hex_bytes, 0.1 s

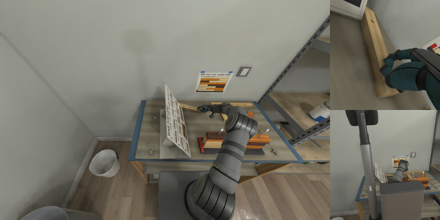R 314 681 606, -8 99 14, -48 -16 86, 0, tips 27 66 79, 24 91 102, 5 34 54. Base. Head 0 47. Camera 713, 0 73 68, 100 0 0

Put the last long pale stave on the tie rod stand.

7FE81579E800800800FFF800800800800800800800800800800800800800800
